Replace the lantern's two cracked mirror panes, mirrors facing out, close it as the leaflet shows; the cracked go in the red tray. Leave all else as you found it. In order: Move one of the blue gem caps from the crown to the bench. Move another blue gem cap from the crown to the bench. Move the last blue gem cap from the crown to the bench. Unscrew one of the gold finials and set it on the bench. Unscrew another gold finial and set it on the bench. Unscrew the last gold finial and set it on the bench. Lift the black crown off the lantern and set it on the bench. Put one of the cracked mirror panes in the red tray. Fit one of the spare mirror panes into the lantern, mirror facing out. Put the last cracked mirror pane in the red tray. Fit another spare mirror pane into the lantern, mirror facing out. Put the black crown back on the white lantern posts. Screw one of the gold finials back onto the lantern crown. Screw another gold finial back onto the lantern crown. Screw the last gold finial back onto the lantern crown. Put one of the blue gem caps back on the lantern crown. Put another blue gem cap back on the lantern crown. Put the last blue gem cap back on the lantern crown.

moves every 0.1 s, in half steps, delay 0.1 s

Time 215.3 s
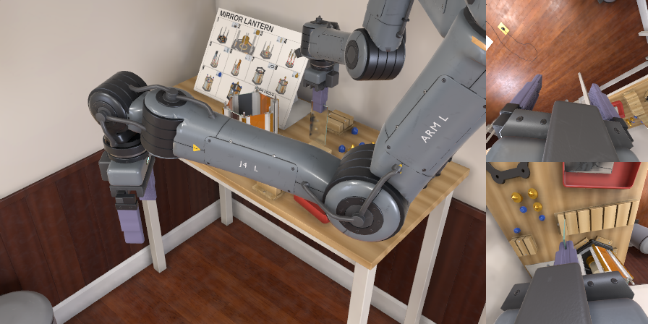C536 R548687572500600501431500427002e560611488 L452647416500600500506500600094e533605377

R480438508498422499500
R471444511498420499500
R459450513499420497500
R452454517501420496500
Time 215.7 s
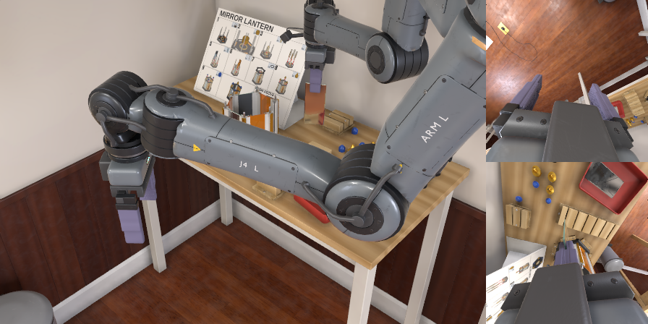C536 R543673573501600500479500402002e570611489 L452647416500600500506500600094e533605377

R445460518501420498500
R442462520499420497500
R439462521501422496500
R439464523503422497500
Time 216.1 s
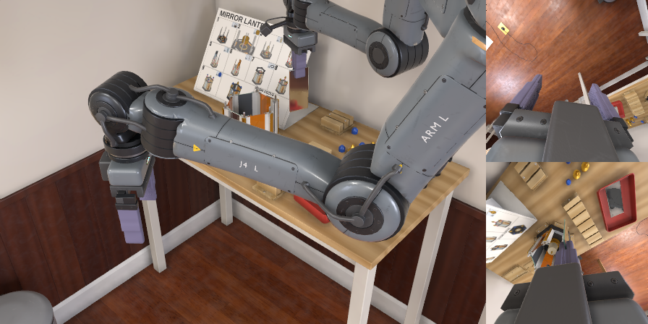C536 R531664577503600501540500408002e571611496 L452647416500600500506500600094e533605377

R439468521503420499500
R445474518503422499500
R463496514501430498500
R480518508500442500500
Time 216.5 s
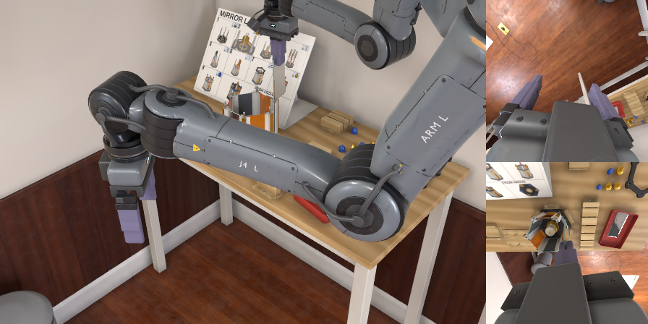C536 R518657582503600506585500448002e566609503 L452647416500600500506500600094e533605377

R491520501500468500500
R498510499500490500500
hold
hold
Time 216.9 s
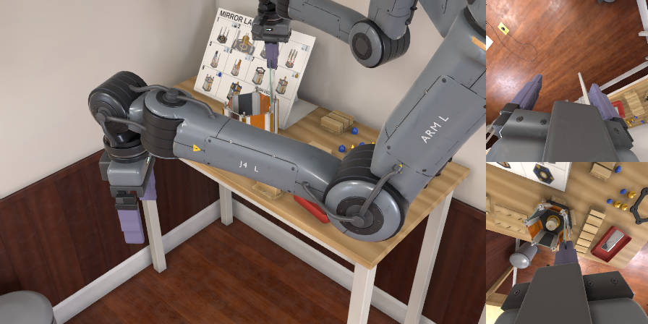C536 R516660583502600507597500474002e564609503 L452647416500600500506500600094e533605377

hold
R500514500
R500528500
R500526500
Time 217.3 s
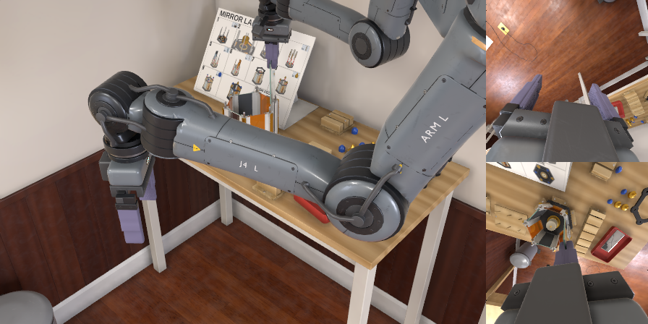C536 R516661583502600506596500474002e564609503 L452647416500600500506500600094e533605377

R500516500
R499508497
R499506496
R502506505493500502500
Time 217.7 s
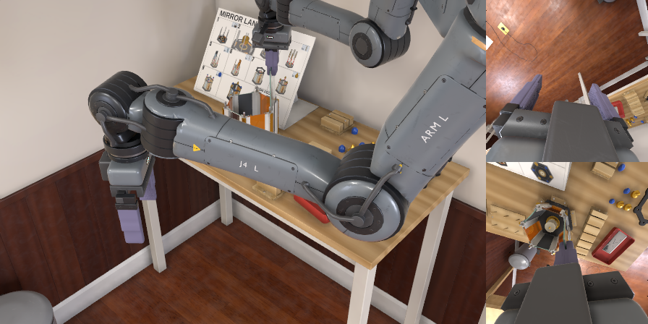C536 R515665582502600506596500474002e565609503 L452647416500600500506500600094e533605377

R504506512488500504500
R500502511490500503500
hold
hold
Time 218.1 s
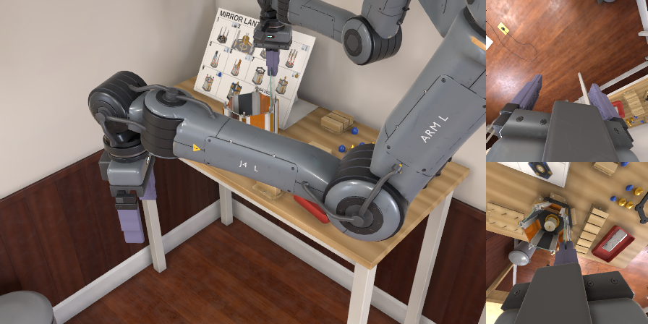C536 R516667584500600500596500474002e560608505 L452647416500600500506500600094e533605377

R500498500
hold
hold
R500520500
R500544500
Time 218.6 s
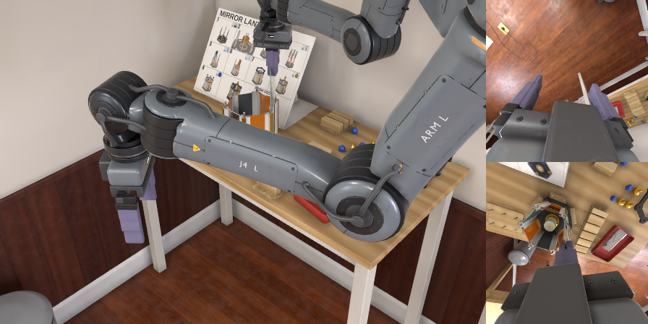C536 R516667584500600500596500474002e560608505 L452647416500600500506500600094e533605377

R500562500
R499572502e503496514
R500576500e504496518
R502574501e500494519
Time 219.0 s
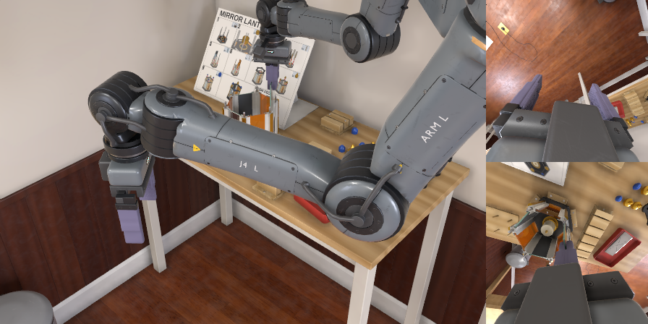C536 R516679584501600500596499474002e560608507 L452647416500600500506500600094e533605377

R500566500
R500556500
R500540500
R500526500
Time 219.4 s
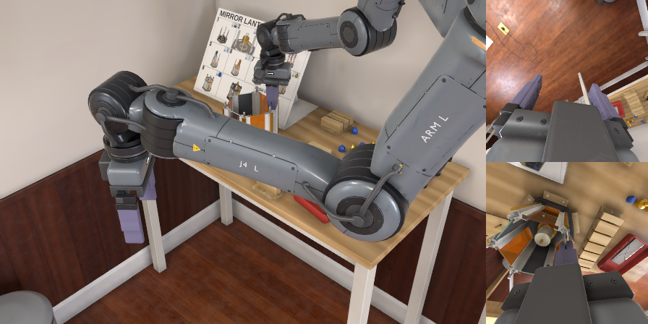C536 R516694584501600500596499474002e559606512 L452647416500600500506500600094e533605377

R500512500
hold
hold
R500502500500500500516
